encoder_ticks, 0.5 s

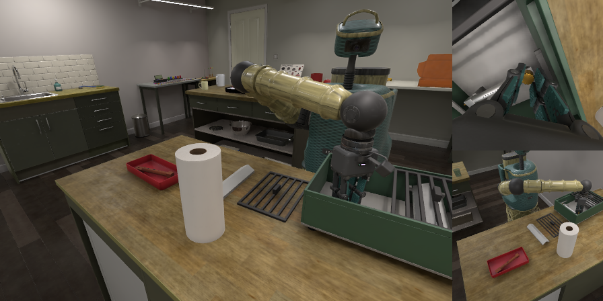R joints 120 7 75 83 121 83 20, 714 194 93, 0 0 -100, 77 -64 0, 20. Torso joints 422. Camera 1271 287 453, -69 -60 -39, -64 76 -4
3412,2125,2897,2997,3425,2996,2280,20,422

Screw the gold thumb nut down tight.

3412,2126,2897,2997,3426,2996,2280,34,422
